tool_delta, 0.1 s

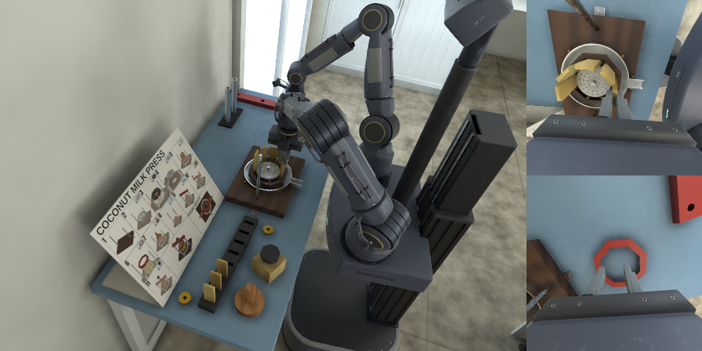R 171 937 1211, 0 100 0, 56 0 83, 34. L 128 877 931, 0 100 0, 95 0 -32, 7. Base. Camera 1005, 5 72 70, 100 -7 0

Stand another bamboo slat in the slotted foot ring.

R500500500500500500501 L500499506500500500493 B500500500
